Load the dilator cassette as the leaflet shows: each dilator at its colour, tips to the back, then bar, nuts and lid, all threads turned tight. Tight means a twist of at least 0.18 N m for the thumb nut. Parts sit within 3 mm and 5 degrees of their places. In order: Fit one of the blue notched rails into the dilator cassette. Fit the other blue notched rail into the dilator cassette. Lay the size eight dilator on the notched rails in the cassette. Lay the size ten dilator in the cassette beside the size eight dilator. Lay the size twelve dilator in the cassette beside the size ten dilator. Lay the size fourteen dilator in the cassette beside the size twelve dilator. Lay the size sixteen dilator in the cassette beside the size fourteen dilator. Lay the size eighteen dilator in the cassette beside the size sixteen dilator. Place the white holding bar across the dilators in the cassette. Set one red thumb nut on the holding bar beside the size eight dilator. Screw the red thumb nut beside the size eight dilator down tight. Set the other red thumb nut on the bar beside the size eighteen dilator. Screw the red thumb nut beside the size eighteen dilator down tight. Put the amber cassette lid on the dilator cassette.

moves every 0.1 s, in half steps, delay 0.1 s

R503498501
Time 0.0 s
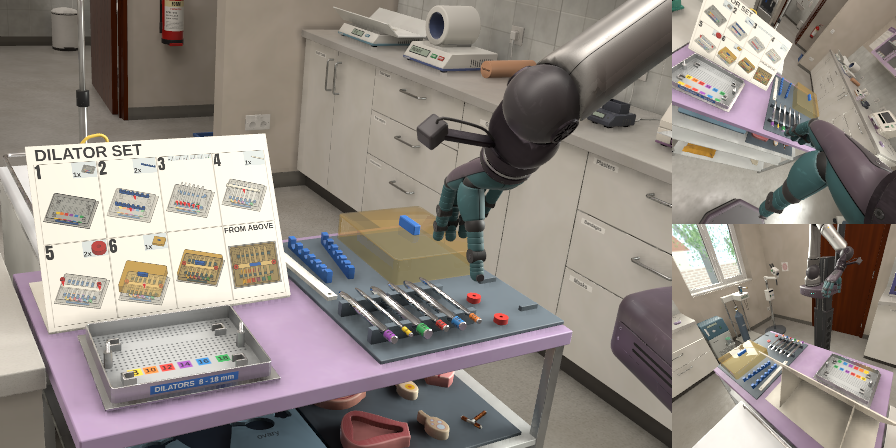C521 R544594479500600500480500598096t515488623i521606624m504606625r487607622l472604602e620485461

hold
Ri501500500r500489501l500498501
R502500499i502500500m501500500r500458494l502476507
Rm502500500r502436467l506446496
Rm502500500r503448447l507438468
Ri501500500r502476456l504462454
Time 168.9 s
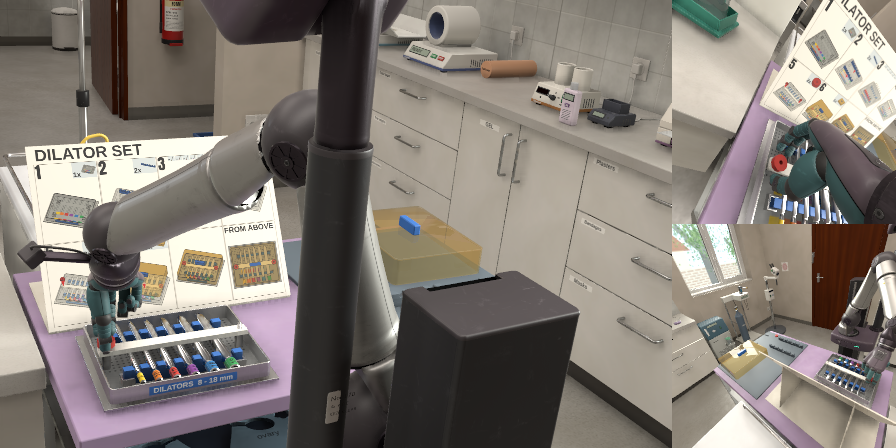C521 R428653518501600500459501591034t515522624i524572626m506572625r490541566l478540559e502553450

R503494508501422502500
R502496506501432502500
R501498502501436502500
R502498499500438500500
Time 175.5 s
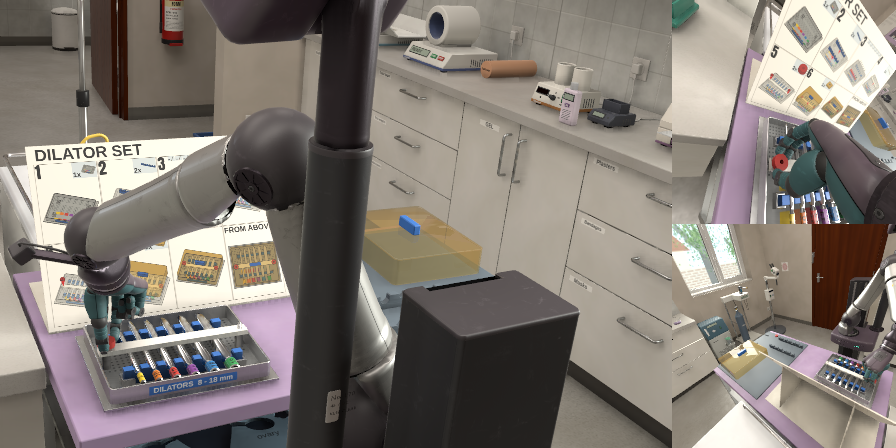C521 R429655518499600500518500598019t514530624i524564625m507564625r490542556l478542551e482562437

R499500496499636498500t504510498i498493498m499495498
R501500497499634498500
R502498499499634498500
R503498501499626498500
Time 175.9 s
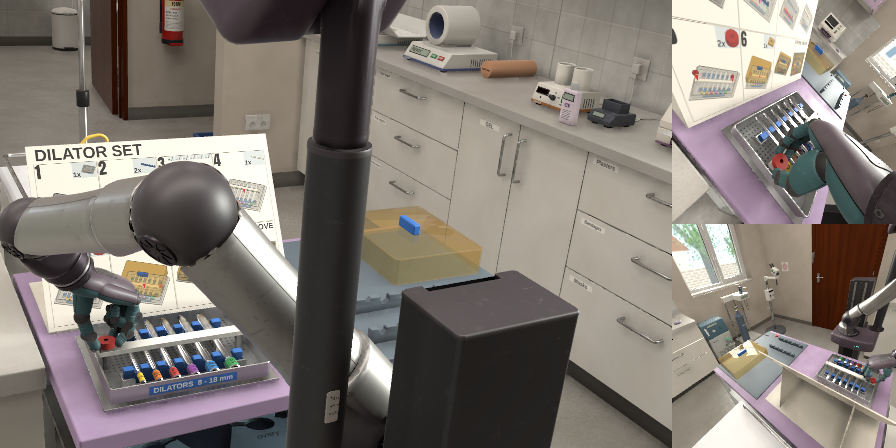C521 R428655518499600501577500564019t515531624i524564625m506564625r490542556l478542551e467573437

R503498501497616499500
R506498501497594499500t504506499i499494499m500497500
R504498499498572501500t505507498m500496499
R504498499498546501500t505509498
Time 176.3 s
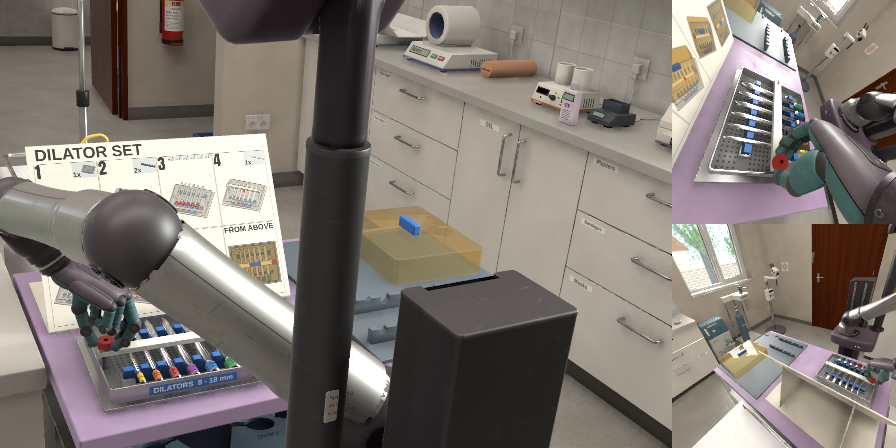C521 R428655518500600501600500493019t513530624i524563625m506564625r490542556l478542551e453585450

Rt506511497i498494498m500495498
hold
R503498501500502500500
hold
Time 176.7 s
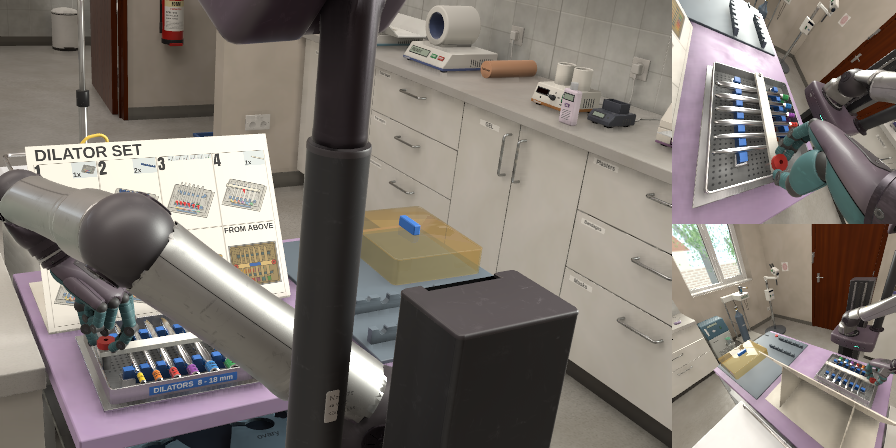C521 R428655518500600500598500479019t513530624i524564625m506563625r490542556l478542551e453586452

Rt506510497m500497499
R503498501500492500500t503505499i500497499m500498499
R503498501500480500500t500499500i500501500m500501500
R502498499500460500500t500498500i500502500m500502500
R503498498500438500500t500496500i500504500m500504500
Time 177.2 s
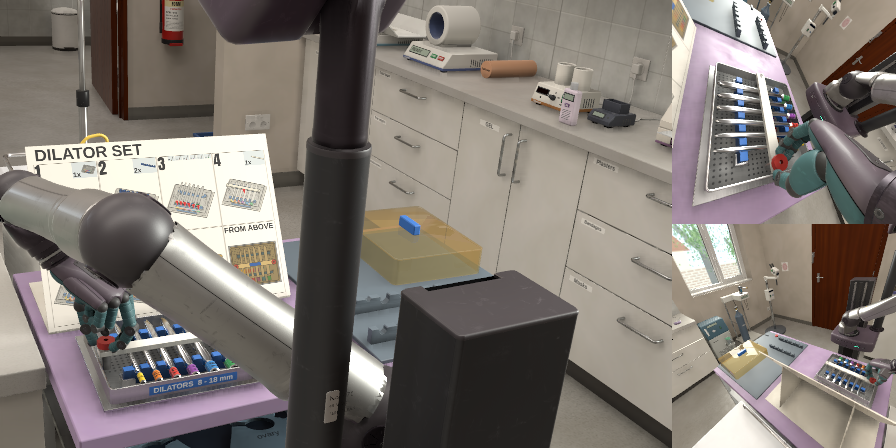C521 R429655518500600500599500485021t513529624i524565625m506564625r490542556l478542551e453585450

R502498496500416500500t501493500i500507500m500507500r500499502l500499502e534468439
R502498496500396500500t502495500i500505500r500499504l500499503
R502498496500384500500r501497505l501497504
R502500496502378499500m500501500r500499506l501499505
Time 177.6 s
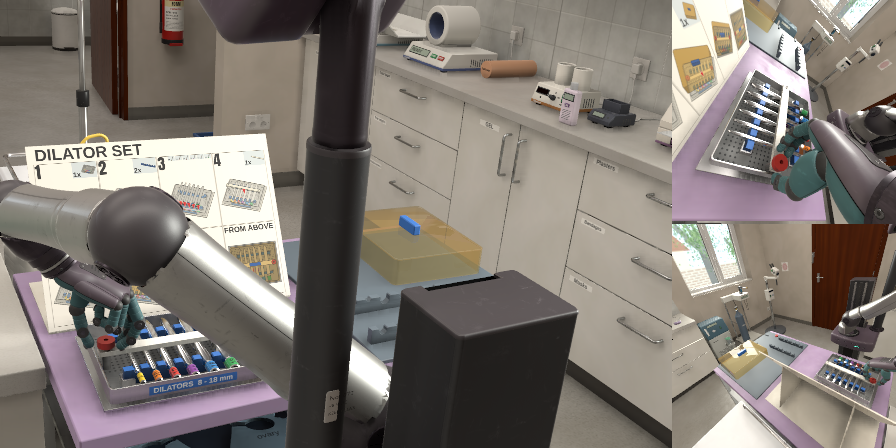C521 R429655518500600500594500535034t514523624i524571625m506571625r490541559l478541553e461578440

R502500496502384499500
R501500497502396499500r500501503l500500503
R502498499500416500500r500500502
R503498501501436502500r500500502l500500502
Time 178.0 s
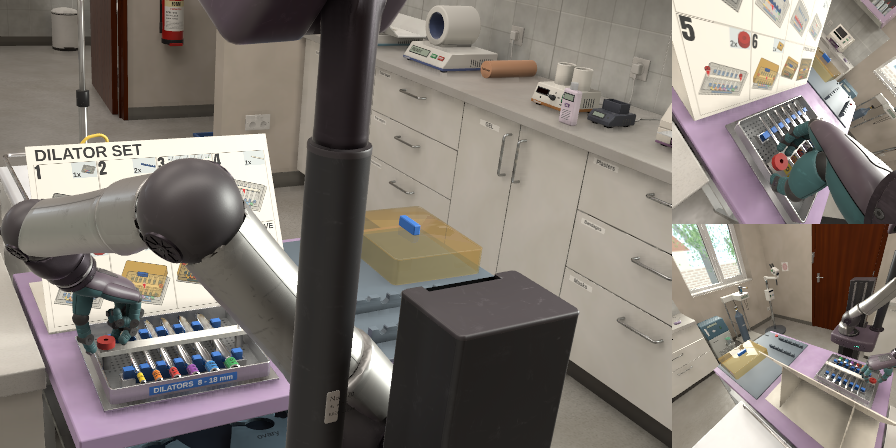C521 R429655518500600500552500585034t515522624i524571625m506572625r490541564l478539558e476567435

R503498501501460502500
hold
Rl501500501
hold
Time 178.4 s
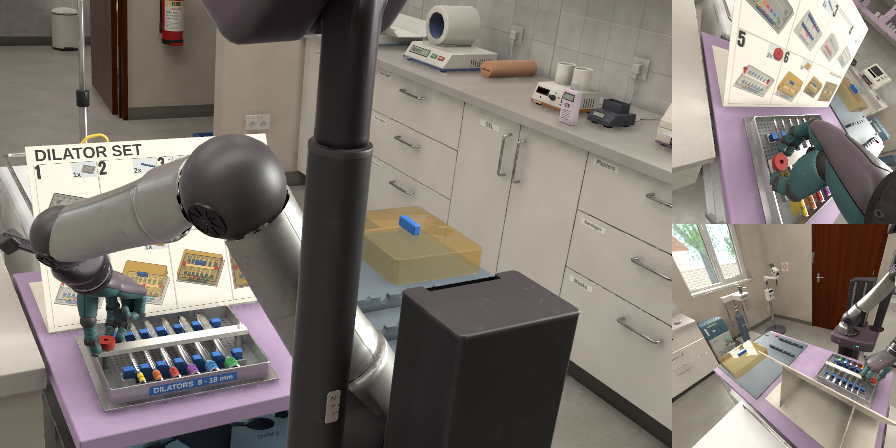C521 R429655518500600500531500595034t515522624i524571625m506572625r490540566l478540559e481563436

hold
R503498501t500504500i500495500m500496500
hold
Rt500504500i500495500m500496500
Rt500504500i500495500m500495500
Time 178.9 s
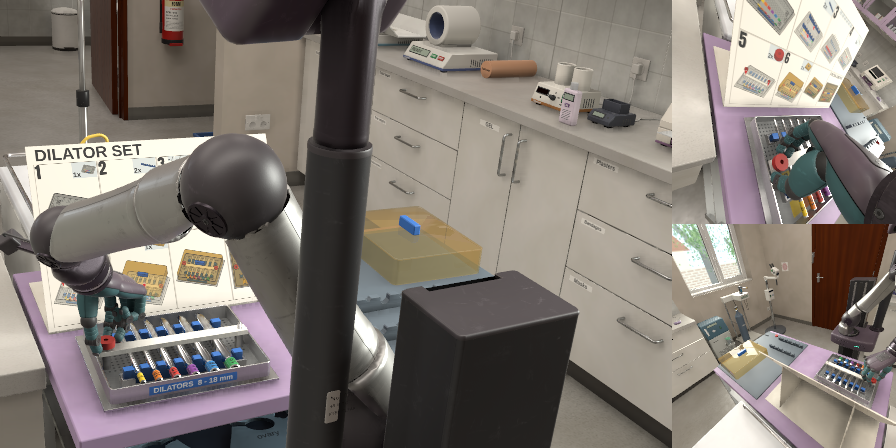C521 R429655518500600500531500595026t515526624i524566625m506568625r490540566l479539560e481563436

Ri500495500
Rt500503500i500494500m500495500
Rt500504500i500500499m500501500
Rt500504499i499496499m500498499
Rt501512496i499493497m500494497r500500497l500500498
Rt502519494i498488497m500490496
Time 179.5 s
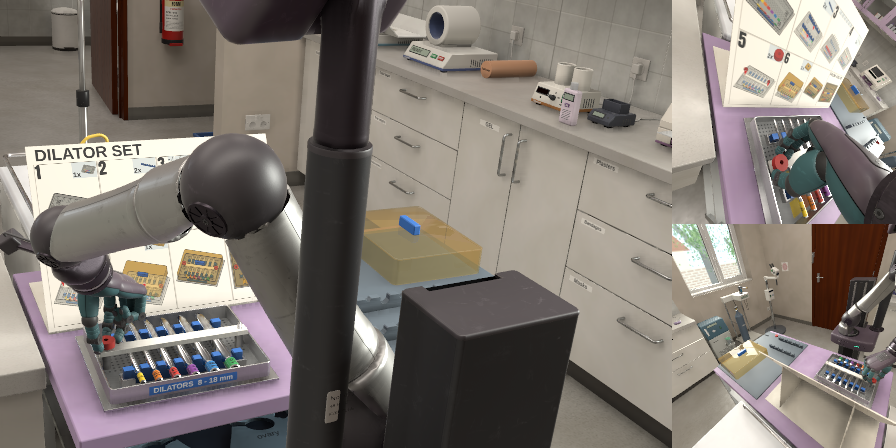C521 R429655518500600500531500595020t515529624i524564626m506565625r490540566l479539560e481563436

R503498501500502500500t502519494i498488496m500490496r500500497l501500497
R503498501500510500500i498488496r500500497l501500497
R503498501500522500500
R503500501500540500500t502519494r500500497l500500498
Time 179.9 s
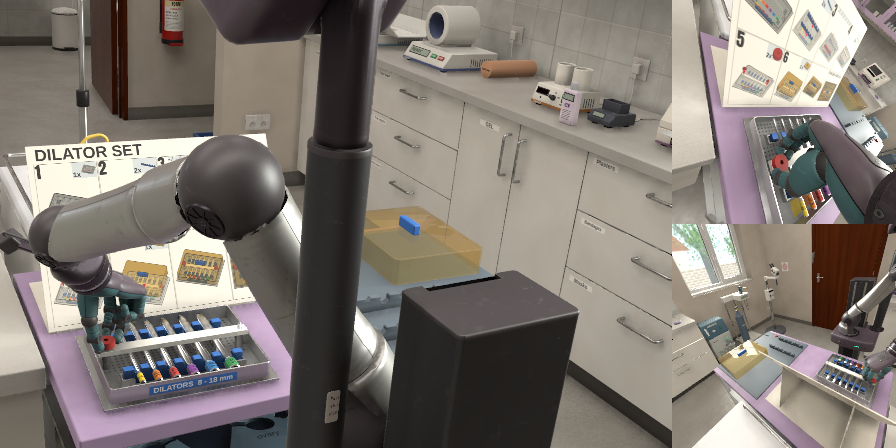C521 R429655518500600500534500594018t515530624i524562625m506563625r490540562l479539556e480564436

R503500498500554500500r500500497l500500498
R504500499500564500500
R504500499500570500500t505519494i498490497r500501497l500501498
R504498499500570500500
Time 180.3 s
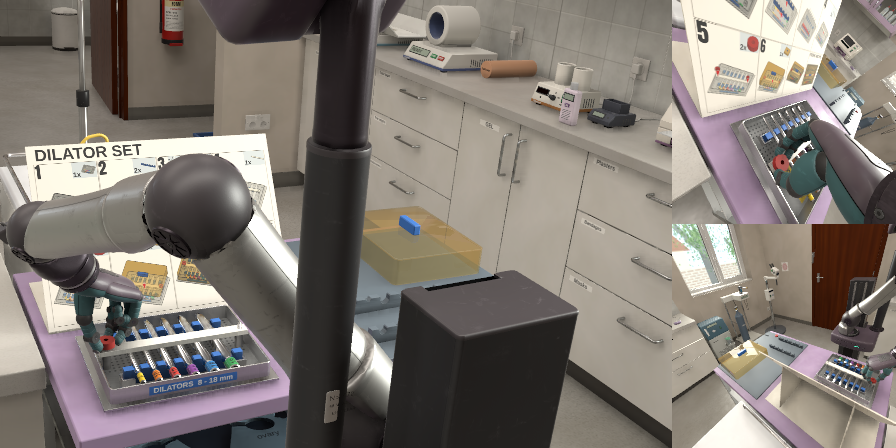C521 R428655518500600501565500576017t511531623i525561625m507564625r490540559l479540553e470571436

R506498498500566500500t509519494m499490496l500501498
R506498498498554501500
R506498498498540501500t511519494m499489496r500501499l500501499
R506498498498524501500
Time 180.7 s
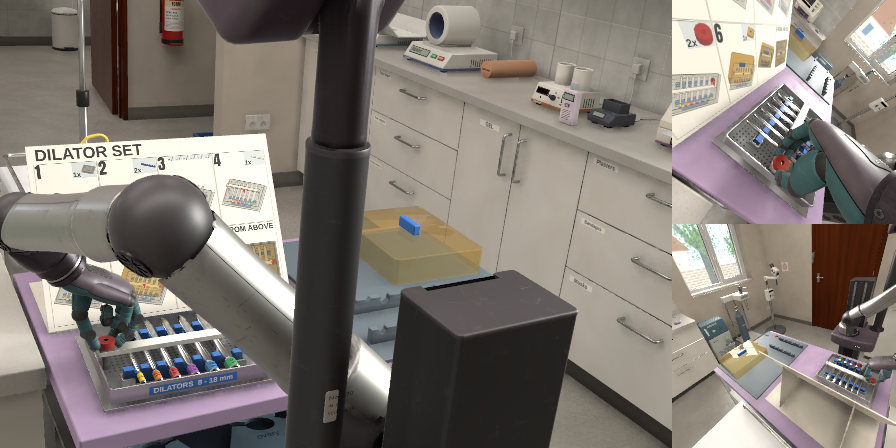C521 R428655518500600501586500550017t510531623i525560625m507564625r490541557l478541552e463576439

hold
Rt513520493i497491497r499501499
hold
hold
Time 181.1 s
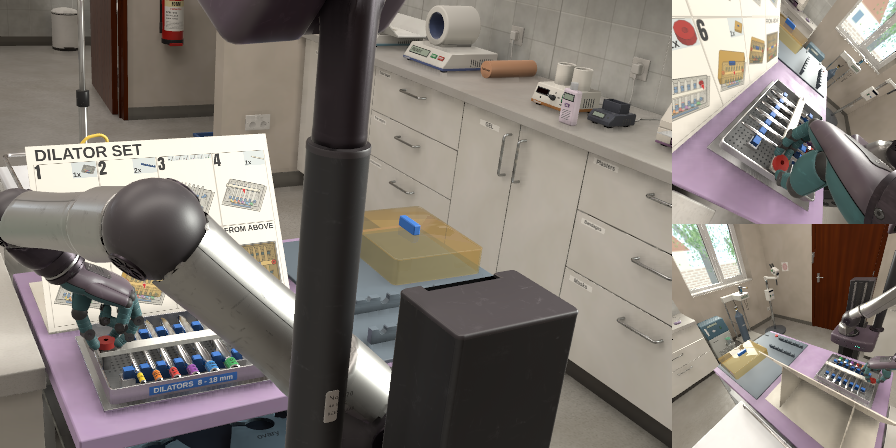C521 R428655518500600500589500546017t510530623i525561625m506564625r490542556l478542551e462577439

Rt510514496i498493498m499492497
Rt503504499i499498499m500498499
Rt500499500i500501500m500501500
Rt500497500i500504500m500504500
Rt501495500i500507500m500506500r500500501
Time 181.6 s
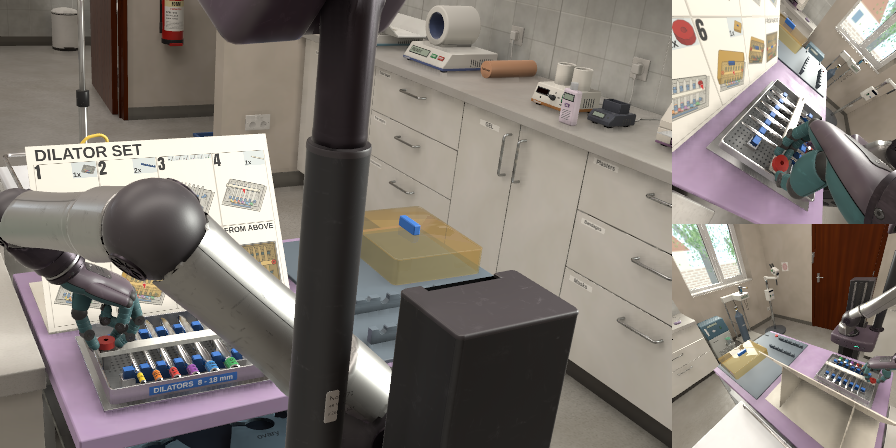C521 R429655518500600500589500546020t509528624i525562625m506565625r490542556l478542551e462577439

Rt504493500i500510499m500506500r500499502l500500503
Rt504495501i499507500r501498506
Rr500499504l500499503
R502496499t502500501l501497504
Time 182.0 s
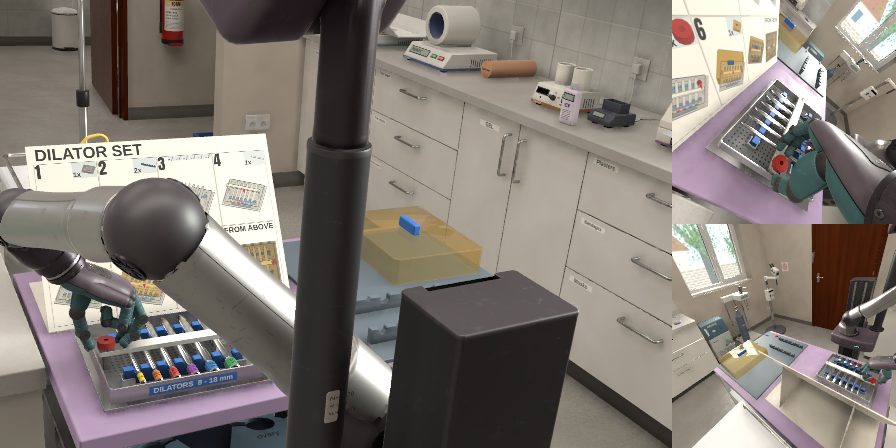C521 R429655518500600500589500546035t513522624i524572625m506571625r490541561l478541554e462577440

R502486499r500500502l501497504
R502474499l501499504
R504470499r500500502
R504474499r500500502
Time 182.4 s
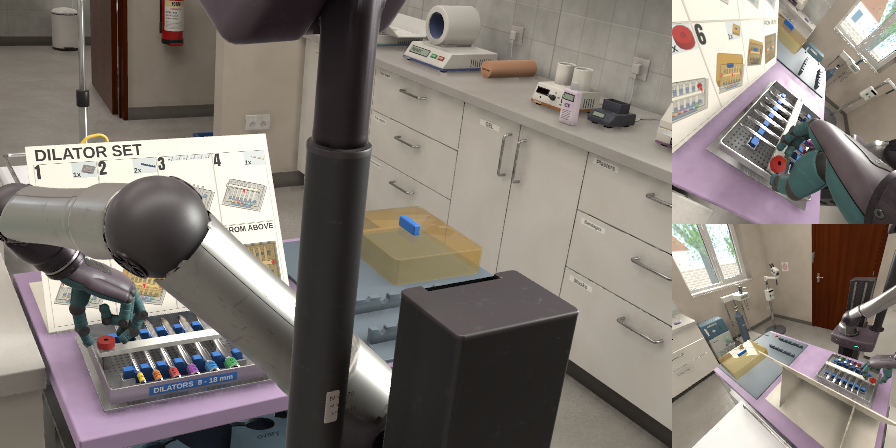C521 R429652518500600500589500546034t514522625i524572625m506571625r490541563l479539559e463576440

Rr500500502l500500501
R502492499r500500502
Rr500500502
hold
hold
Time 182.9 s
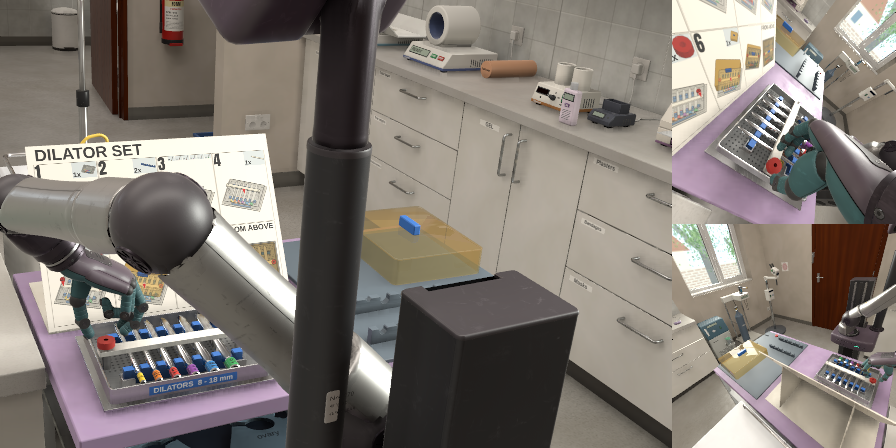C521 R429650518500600500589500546034t514522625i524572625m506571625r490541566l478539560e464575440

R513488508500496500500i500499500
R525480520500490500500
R546476542500480500500
R566480557500472500500
R582488575500464500500
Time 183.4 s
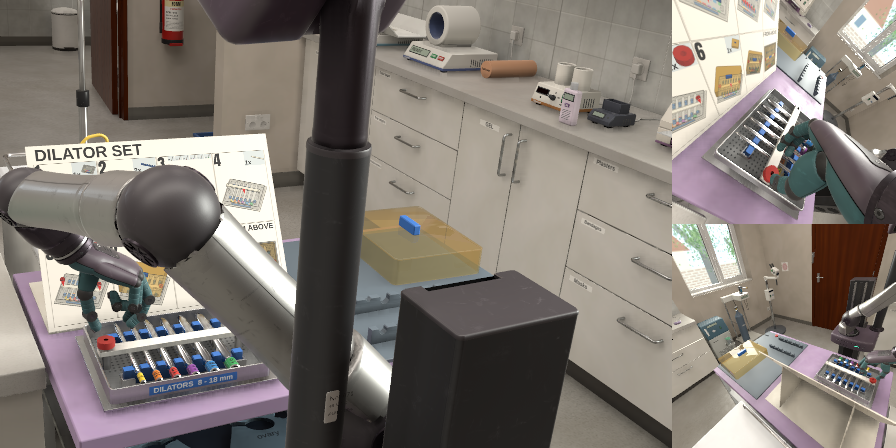C521 R433647522500600500585500552034t514522625i524571625m506571625r490541566l478539560e468571441

R593492585500460500500
R600496588502456499500
R603498588502456499500
R605500584502454499500
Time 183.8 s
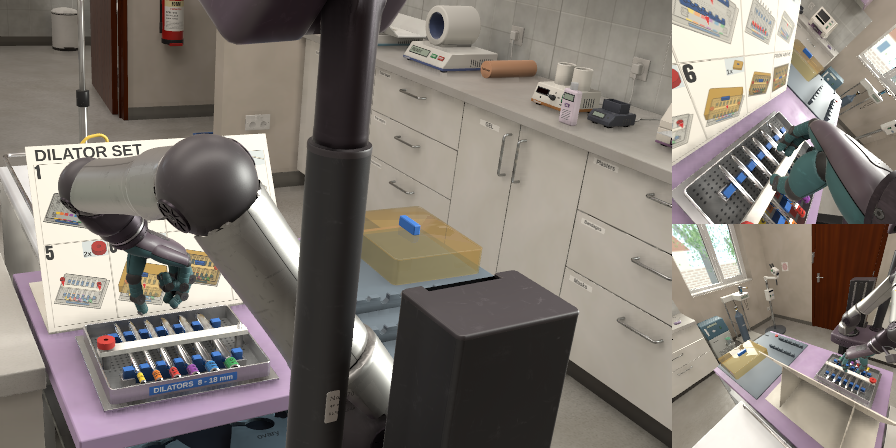C521 R449646537500600500571500571034t514522625i524571625m506571625r490541566l478539560e478563446

R607498583500454500500
R609498579501454502500
R611498578501454502500
R615500573503454501500
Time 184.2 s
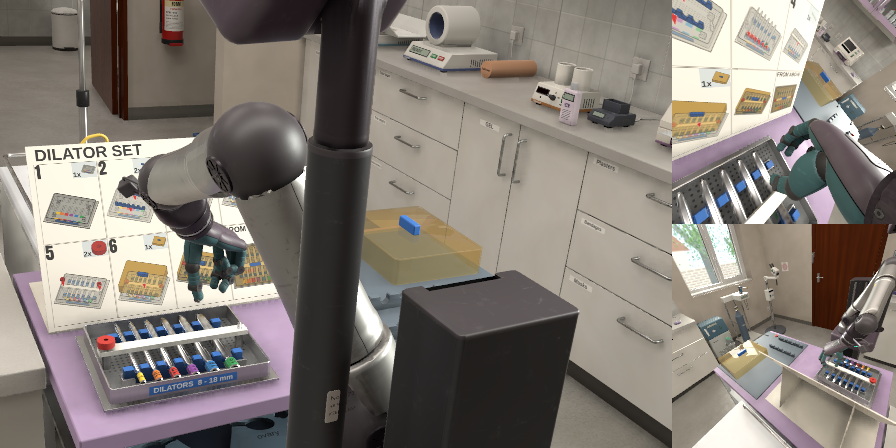C521 R466646551500600499549501587034t514522625i524571625m506571625r490541566l478539560e490557453

R617498569502454499500
R620498563502452499500
R619498558500452500500
R614498550501456502500
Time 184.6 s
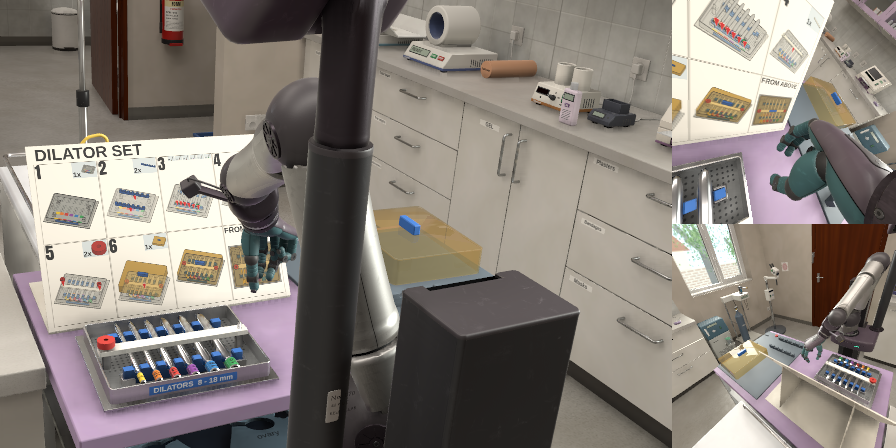C521 R486646563500600499523501597034t514522625i524571625m506571625r490541566l478539560e503552461

R605498544503460501500
R599498535503464501500
R601498530502464499500
R604498528502464499500
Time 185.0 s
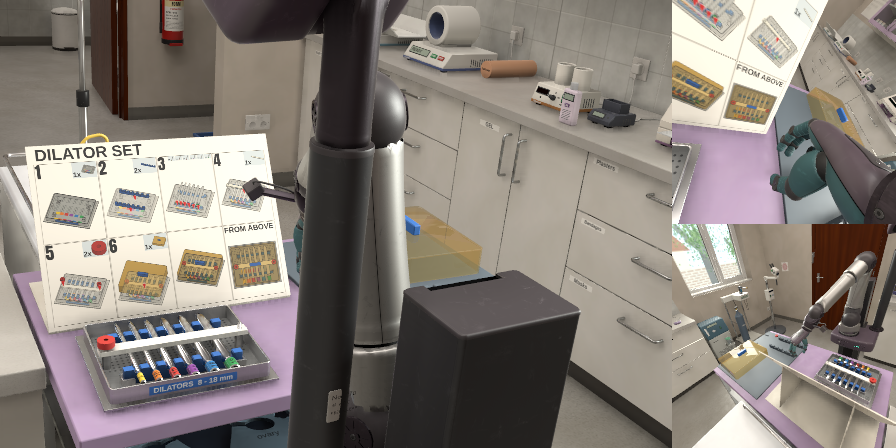C521 R503646571499600500499500600034t514522625i524571625m506571625r490541566l478539560e513551467

R612498525502460499500
R622498523502456499500
R631498517500454500500
R635498510501454502500e530514564
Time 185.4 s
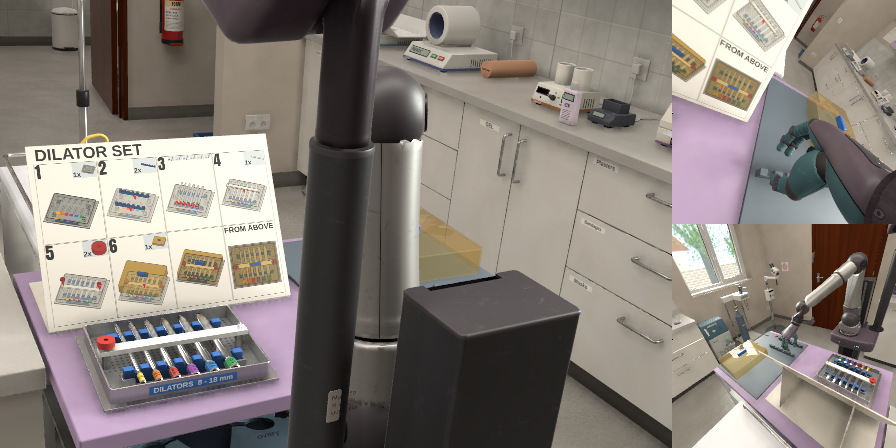C521 R522646575500600500476500597034t514522625i524571625m506571625r490541566l478539560e519552475

R636498504501454502500
R636498497503454501500
R638500496502454499500
R636500492502456499500
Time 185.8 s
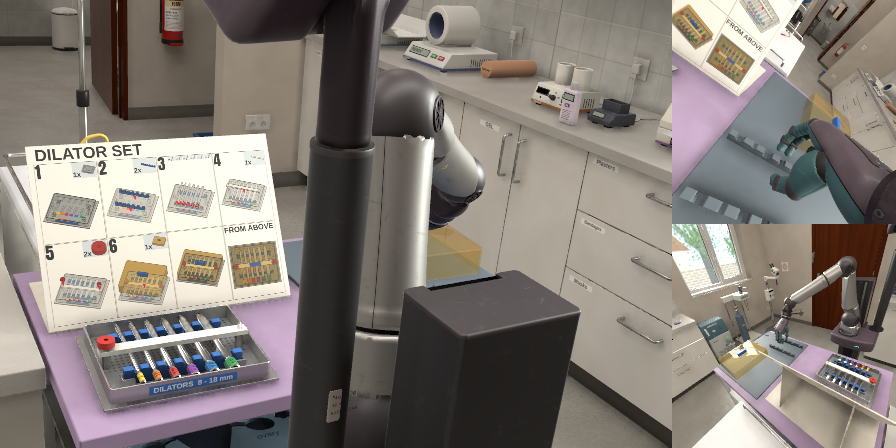C521 R545646576500600500451500587034t514522625i524571625m506571625r490541566l478539560e525556487

R634500494500456500500
R634502494500456500500
R627506494500458500500
R617514493500462500500
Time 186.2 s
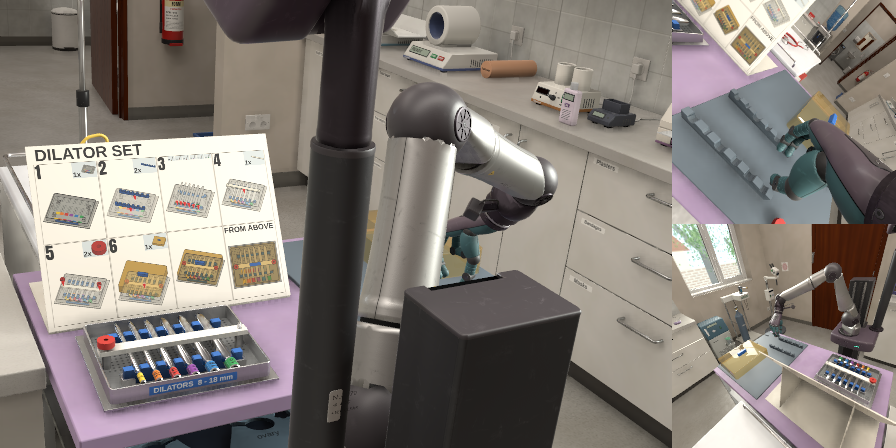C521 R569646576500600501429499571034t514522625i524571625m506571625r490541566l478539560e538563499

R594522494500468500500
R573532495500476500500
R547534495500484500500
R525532498
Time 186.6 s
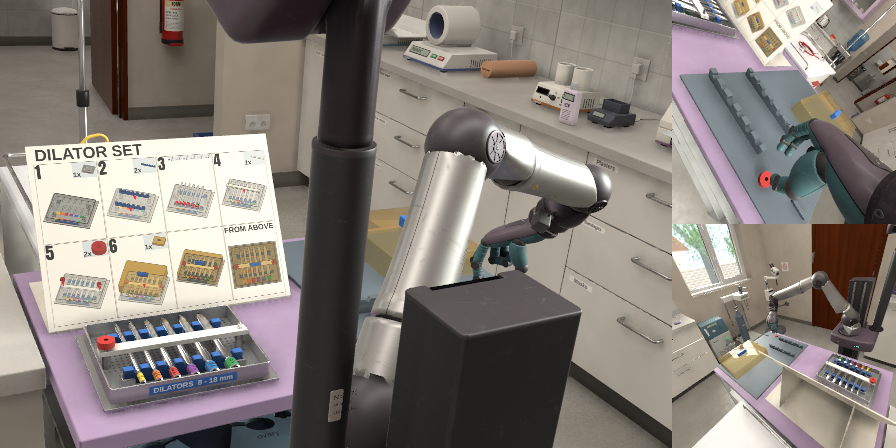C521 R585650575499600501418499557034t514522625i524571625m506571625r490541566l478539560e549571507

R508522497499496498500
hold
hold
hold
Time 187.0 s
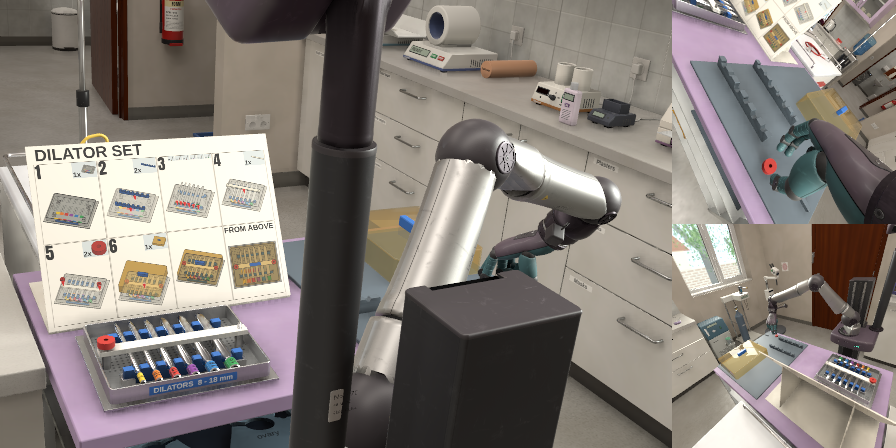C521 R587654575500600500416500554034t514522625i524571625m506571625r490541566l478539560e550573508

R501498497
hold
R501502497
R499514498
R497528499
R498536501e500514514
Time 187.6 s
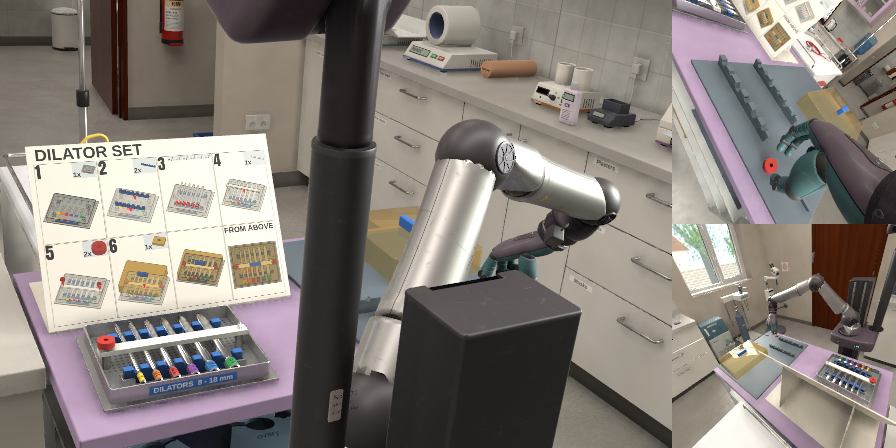C521 R587655575500600500416500555034t514522625i524571625m506571625r490541566l478539560e551573509

R499536498
R499530498
R499522498
R499512498
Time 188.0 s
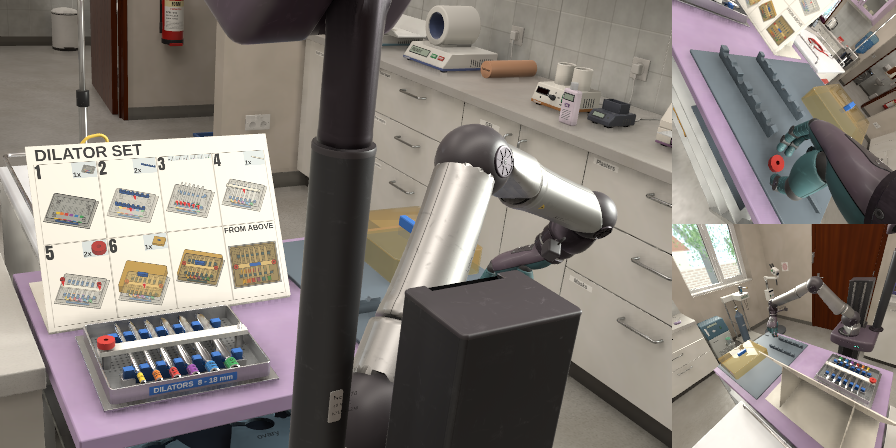C521 R587662575500600500416500555034t514522625i524571625m506571625r490541566l478539560e551576511

hold
hold
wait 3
R496498498
R495496496
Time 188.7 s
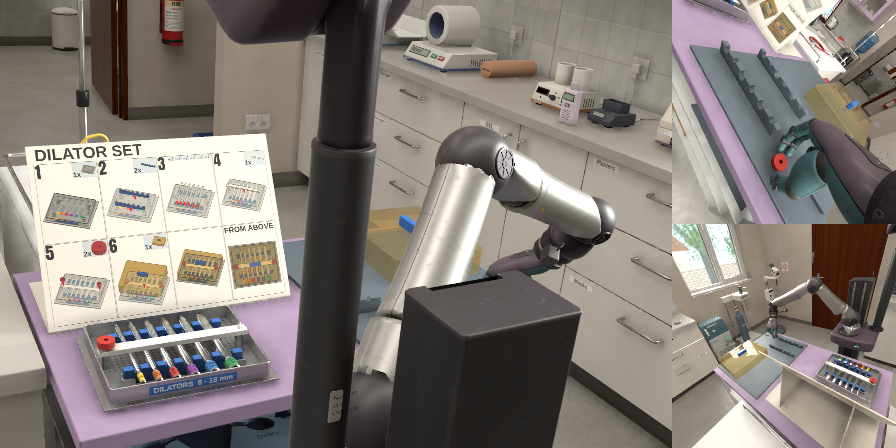C521 R587663575500600500416500555034t514522625i524571625m506571625r490541566l478539560e551576511

hold
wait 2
Rt501503499
Rt501506499i500496500m500496500
Rt501506500
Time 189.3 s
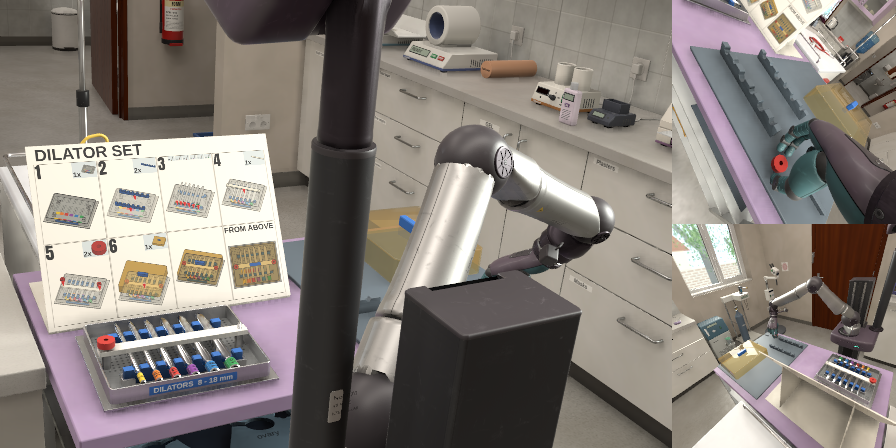C521 R586662575500600500416500555031t515525624i524570625m506571625r490541566l478539560e551575511

Rt500503500i500496500m500496500
Rt500503500i500495500m500496500
Rt500504500m500496500
Ri500495500m500496500
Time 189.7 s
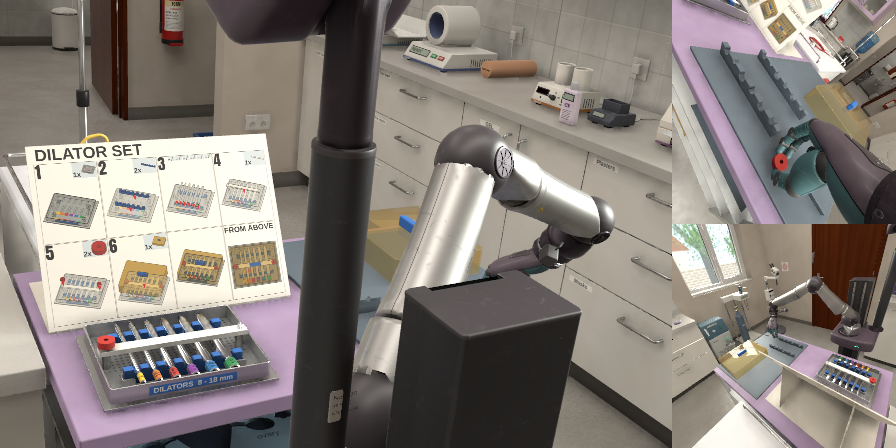C521 R586663575500600500416500555022t515529624i524565625m506565625r490541566l478539560e551575511

Rt500499500i499500500m500495500
Rt500503499i499498499m500499499
Rt501509498i499497499m500498499r500500498l500500498
Rt501512497i499496499r500500497l501500497
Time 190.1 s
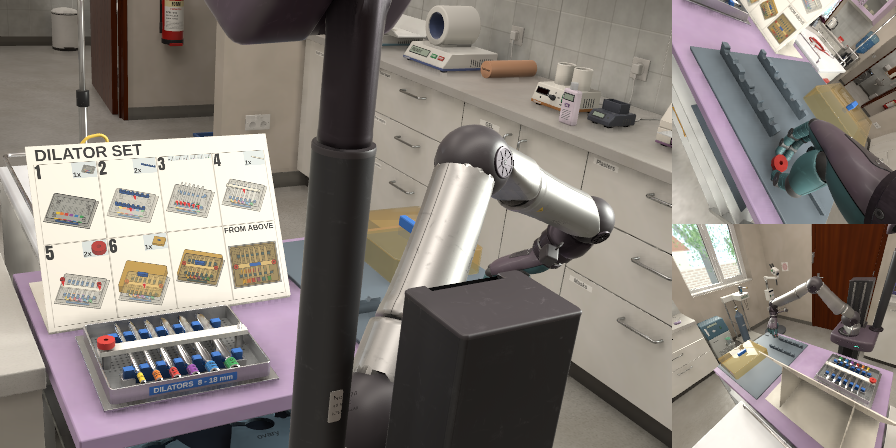C521 R586662575500600500416500555020t515529624i524564625m506564625r490541566l478539559e551575511

R499488498t501508498
R499470498t501508498i499495499m500496499r500500497l501501497
R492444495500496500500r500500497
R485422491500490500500l501500498
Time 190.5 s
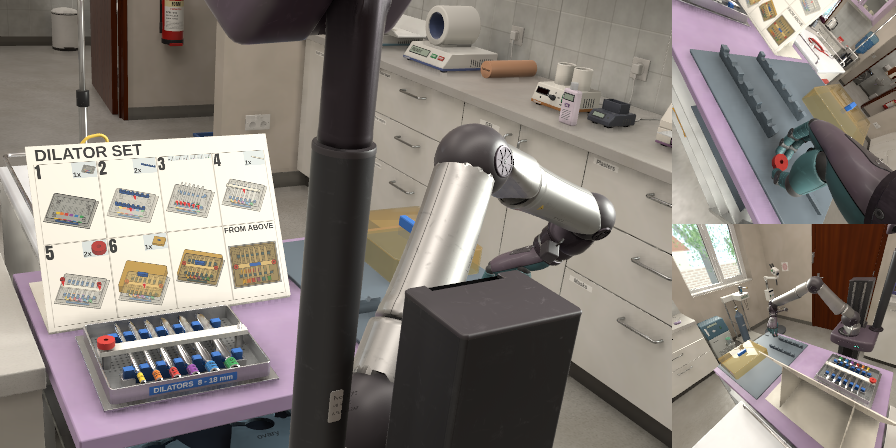C521 R586659575500600500416500554019t515530624i523564626m506564625r490541562l479540556e550574510

R457420485500476500500i500494498r500500497l500500498
R424432475500456500500l500500498
R394456466500438500500t501509498r500501497l500500498
R381478461500428500500i499495499m500496498l500501498
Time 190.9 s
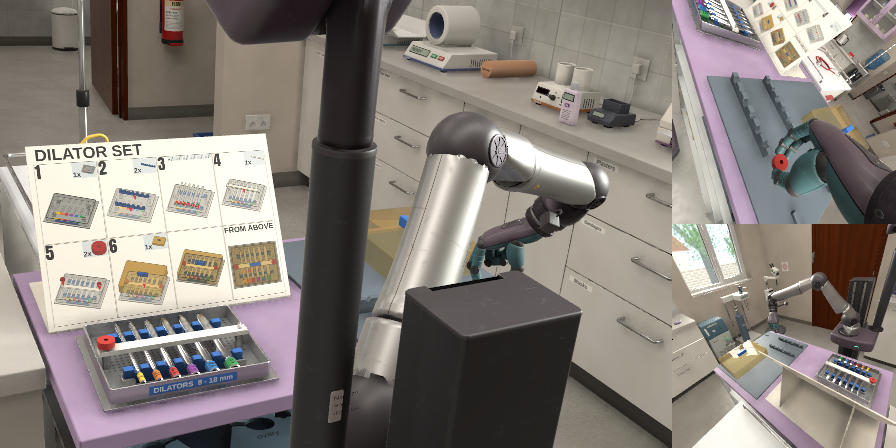C521 R576647572500600500406500535019t515530624i524563625m507564625r490541559l479540553e545569505

R376490459500426500500t501510497m500495498r500501498e450476485
R375496458500424500500t501511497i498494499e448478486
R375498458500424500500r499501499l500501499e448480486
R375500458498424501500i499494498
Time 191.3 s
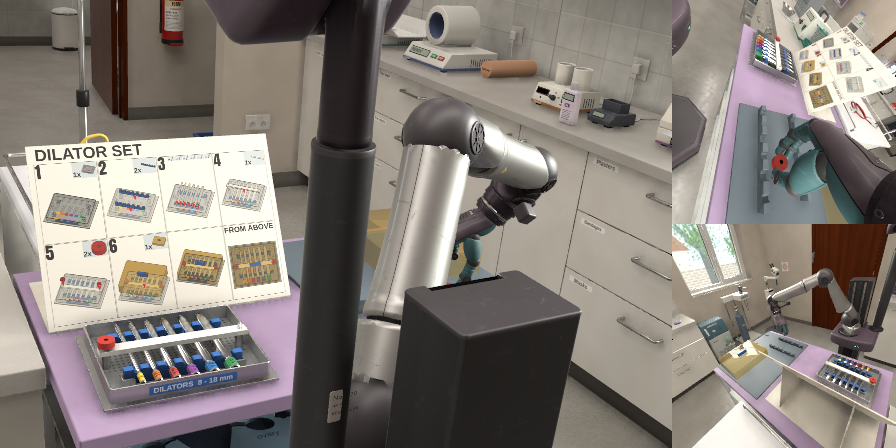C521 R554646565501600501400501491019t515530624i524564626m507564625r490542557l478541552e536564502

R376500459498424501500m499495498
R376498459498426501500
R376498459500426500500
R376498459500426500500
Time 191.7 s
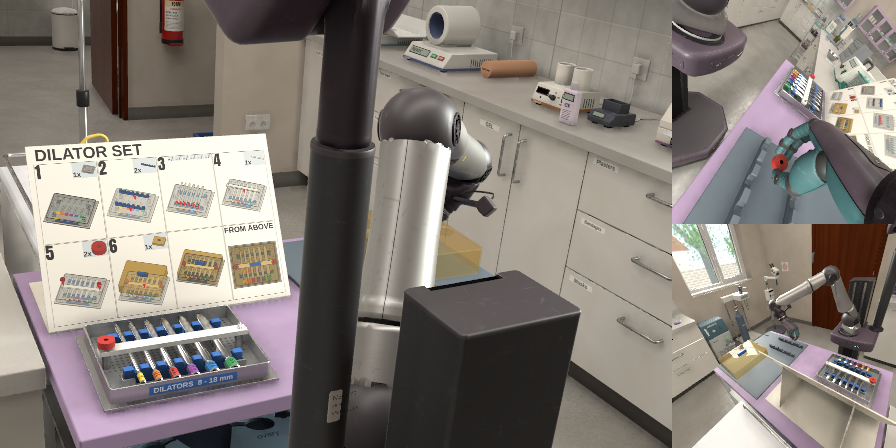C521 R533646558500600500414500448019t515530624i524563625m506564625r490542557l478541551e529562499

R376498459500424500500
R376498459498424501500
R376498459498424501500
R376498459498426501500
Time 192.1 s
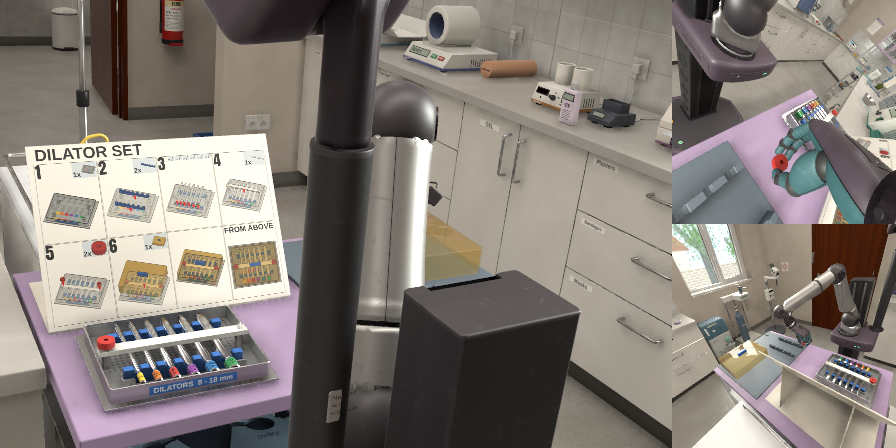C521 R514646552500600500441501419019t515530624i524563625m506564625r490542557l478541551e523560497

R377500461500426500500
R379500462500428500500e450502499
R388502463500432500500
R399502466500440500500
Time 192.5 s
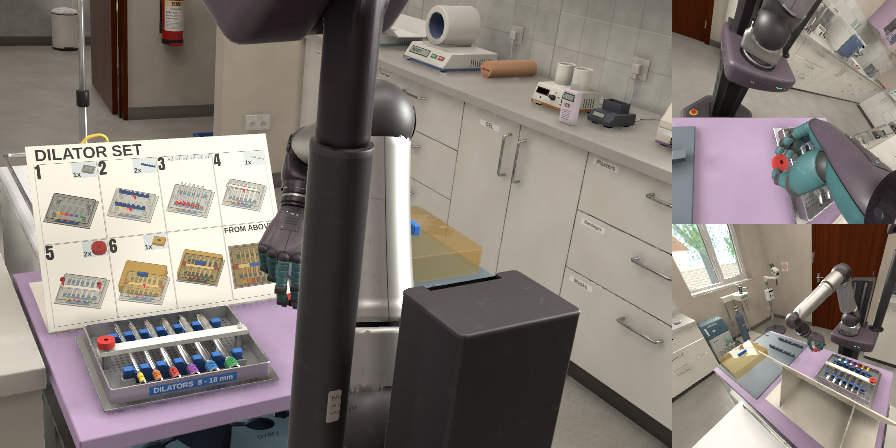C521 R490646545500600500487500401019t515530624i524563625m506564625r490542557l478541551e514560496

R415506472500450500500
R431508478501458502500
R450514482499470503500
R469518489498480501500
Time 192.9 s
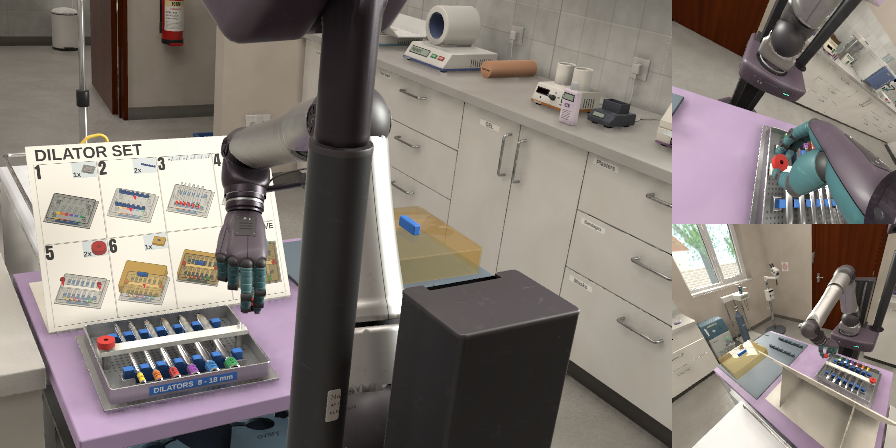C521 R477648541500600500514500401019t515530624i524563625m506564625r490542557l478541551e508562497

R486514493500490500500
hold
R501502497
hold
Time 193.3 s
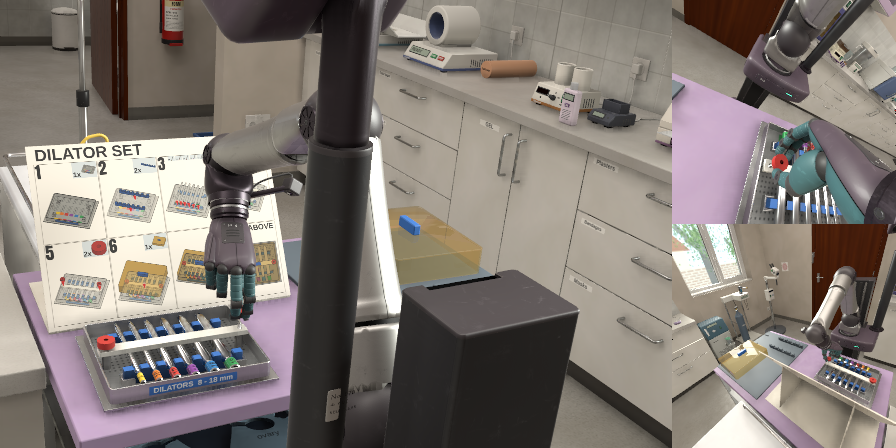C521 R475649540500600500518500402019t515530624i524563625m506564625r490542557l478541551e507562498

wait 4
R504500499
R506500501
hold
hold
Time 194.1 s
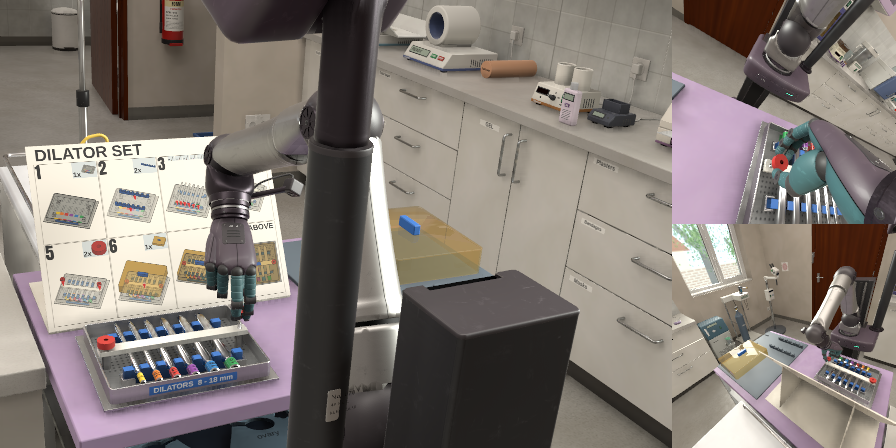C521 R475650540500600500518500402019t515530624i524563625m506564625r490542557l478541551e507562498

hold
hold
R501504497
R499508498
R499510498
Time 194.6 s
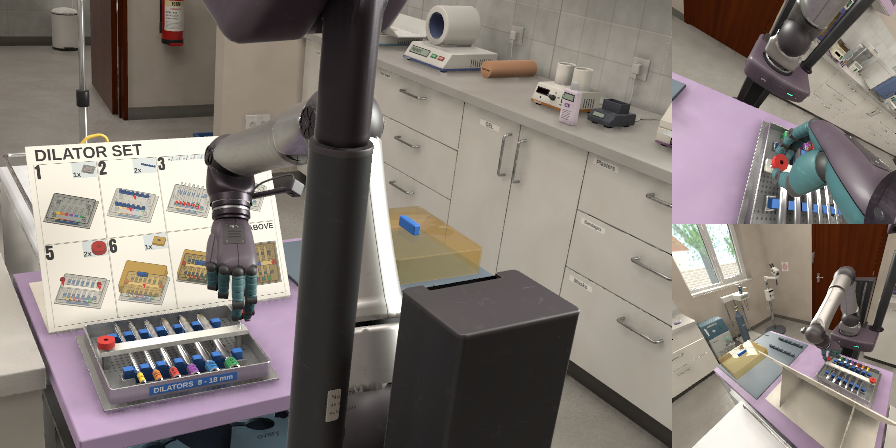C521 R475650540500600500518500402019t515530624i524563625m506564625r490542557l478541551e507563498

R502510499
R502512499
R502514499
R502512499
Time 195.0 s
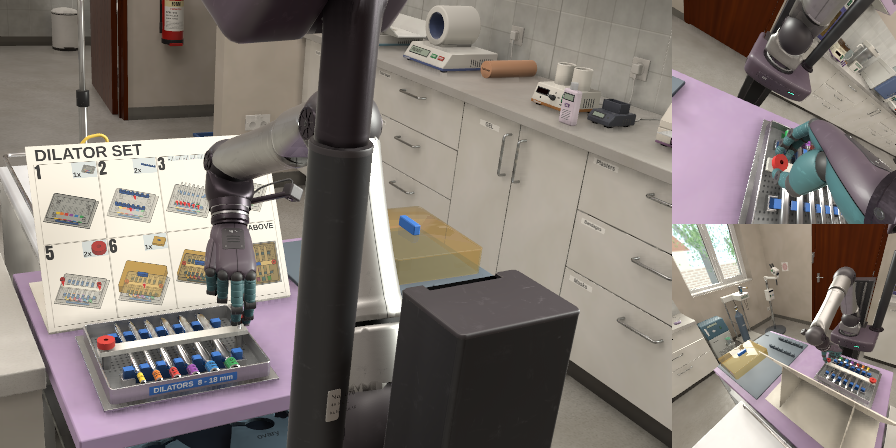C521 R475653540500600500518500402019t515530624i524563625m506564625r490542557l478541551e507563499

Rt502511497r500501499
hold
hold
R502500499500514500500
R502498499500530500500
